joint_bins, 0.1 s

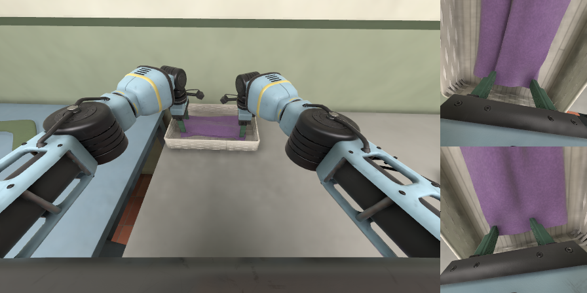R joints 111 -6 -86 17 84 -84 -64, 685 -97 29, 0 0 -100, 100 -5 0, 66. L joints 113 4 -91 26 88 -82 -70, 705 158 44, 5 -1 -100, -100 4 -5, 72. Torso joints 385. Base. Head 0 50. Camera 198 0 484, 64 0 -77, 0 -100 0

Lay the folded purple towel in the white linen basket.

128 128 128 129 128 128 128 154 127 127 137 126 119 126 127 166 128 128 128 128 128 128
